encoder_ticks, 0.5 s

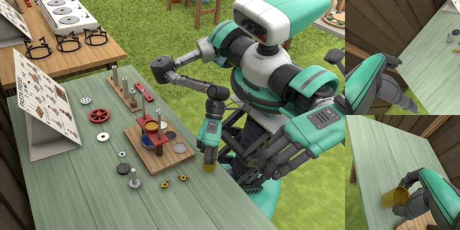R joints 84 18 -77 122 47 -83 53, 386 119 858, 1 0 -100, 71 70 1, 43, tips 15 17 124, 24 75 126, 6 74 125, -10 42 57, -21 40 52. L joints 104 66 -29 90 86 -115 4, 459 398 1185, 0 0 -100, -95 30 0, 96, tips 15 12 123, 21 -106 124, 4 -106 125, -13 -107 122, -28 -104 102. Torso joints 156. Base. Camera 836 561 1592, -40 -63 -67, -86 51 3
3006,2253,1169,3442,2578,1099,2656,43,15,17,124,24,75,126,6,74,125,-10,42,57,-21,40,52,3235,2797,1723,3073,3026,740,2092,96,15,12,123,21,-106,124,4,-106,125,-13,-107,122,-28,-104,102,156,0,0,2048

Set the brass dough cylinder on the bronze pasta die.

3054,2400,1340,3540,2771,1034,2579,28,16,32,122,23,66,124,6,68,124,-10,43,56,-22,41,51,3235,2798,1724,3074,3026,740,2092,96,15,12,123,21,-106,124,4,-106,125,-13,-107,122,-28,-104,102,156,0,0,2048
